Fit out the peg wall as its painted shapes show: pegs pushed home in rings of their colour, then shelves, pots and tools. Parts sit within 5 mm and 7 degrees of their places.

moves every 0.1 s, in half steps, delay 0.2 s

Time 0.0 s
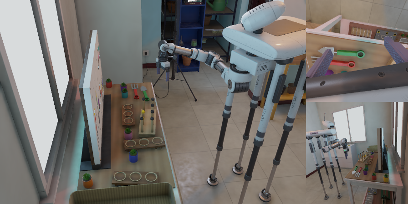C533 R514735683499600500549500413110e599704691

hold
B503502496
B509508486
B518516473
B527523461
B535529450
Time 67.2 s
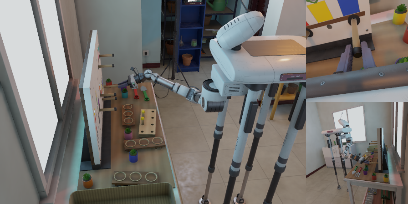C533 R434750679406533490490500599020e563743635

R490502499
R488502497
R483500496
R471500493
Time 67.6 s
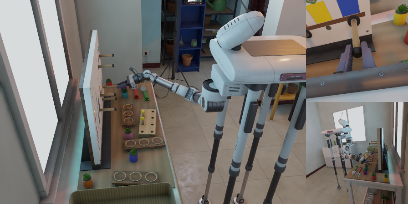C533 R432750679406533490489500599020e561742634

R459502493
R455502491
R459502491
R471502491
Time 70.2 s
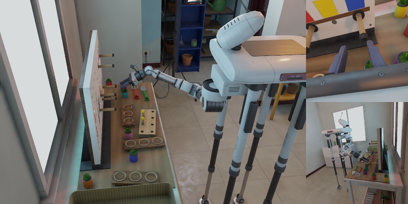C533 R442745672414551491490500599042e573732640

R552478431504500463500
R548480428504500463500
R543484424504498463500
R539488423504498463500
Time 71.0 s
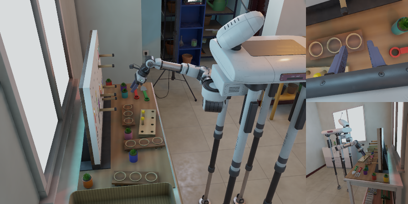C533 R462738641452588496490499599042e577704645

R533512423504500463500
R536516427504500463500
R534520431504500463500e449478494
R535524437502500464500e447484492
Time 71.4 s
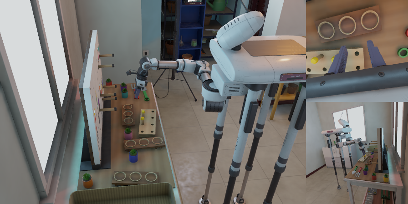C533 R470740625478598498489499599042e569694644

R533526442502500466500
R529524456504500469500
R522518469503500473500
R514512482502500480500
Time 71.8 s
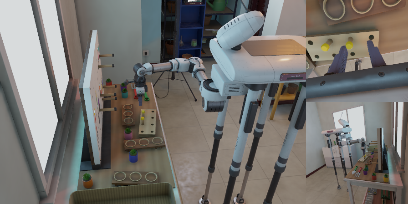C533 R477745611504600500489500599042e558691643

R507506493501500488500
R504502498
hold
hold
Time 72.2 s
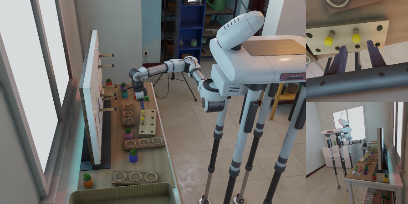C533 R480748608517599502490500599042e553690641

hold
R500510500
R502524500
R504540502
R504552502
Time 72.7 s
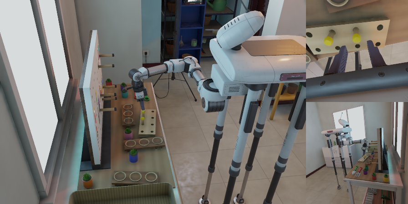C533 R480749608517599502489500599042e554691642

R502544500
R502530500500498500460
R502516500500498500460
R502508500500500500460
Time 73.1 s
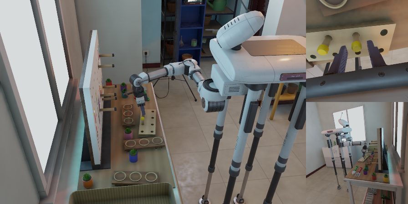C533 R481759608517599502489500599042e554696642

hold
hold
R500498500500500500468
hold
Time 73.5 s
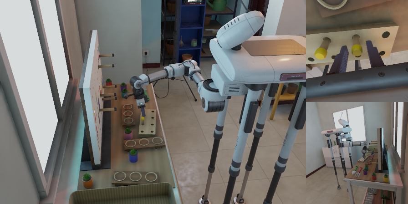C533 R481760608517599502489500599024e554696642

hold
hold
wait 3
R500490500
R498478500
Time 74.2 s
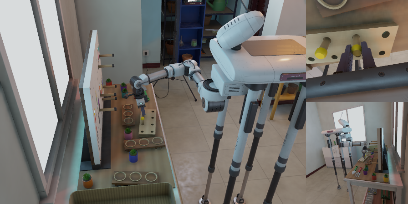C533 R481760608517599502489500599020e554696642

R498464496499500506500
R493454489500500514500
R485448472497500525500
R476446454496500531500
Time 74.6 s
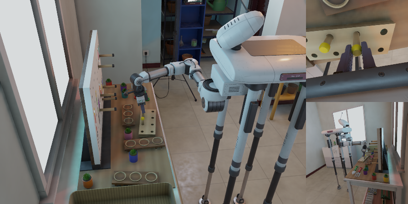C533 R480753607512599502489500599020e556693642

R469442439496500535500
R465438430496500537500e502494500
R465436424494500537500e492498497
R464436422494500535500
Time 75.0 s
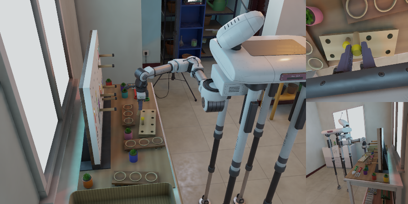C533 R474740595487599499489499599020e558690642

R464438418494500535500
R463442414494500537500
R463444414496500537500
R465446414496500537500
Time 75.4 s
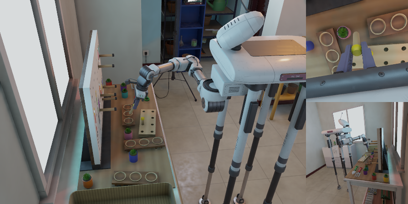C533 R466726577461592496489500599020e553688641

R465448414494500537500
R465448414494500537500
R465450414496498537500
R465450414496498537500
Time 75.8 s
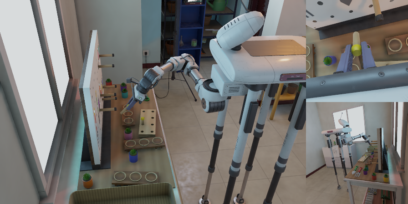C533 R458713556435575493489500599020e543683637

R465452414494500537500
R466452415494500537500
R468454419496500537500
R469456423496500537500
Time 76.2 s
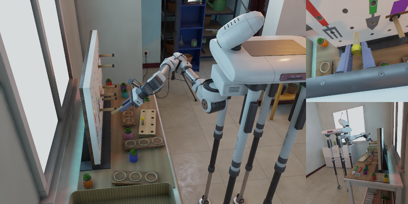C533 R451704539419557491489500599020e530679629

R469456427496500537500
R470458435496500537500
R476464451496500533500
R482474466495500527500
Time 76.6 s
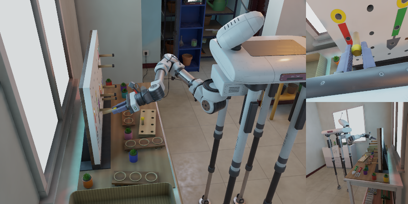C533 R444694523406533490489500599020e516677618

R490484481498500520500
R493492491499500512500
hold
R500500500500500502500
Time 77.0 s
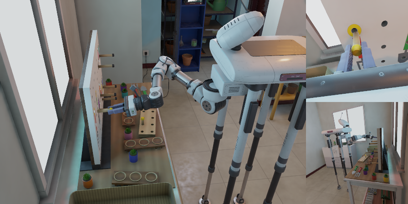C533 R441690518402518489489500599020e512678613

hold
hold
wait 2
R498500502
hold
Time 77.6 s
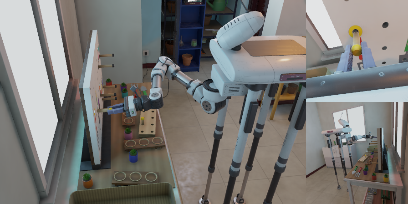C533 R441690518402517489489500599020e512678613

hold
hold
R496500498
R494500497
R492500497
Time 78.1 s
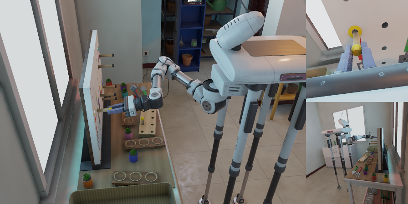C533 R441690518402517489489500599020e512678613

R492500497
R492500497
R492502497
R492502499
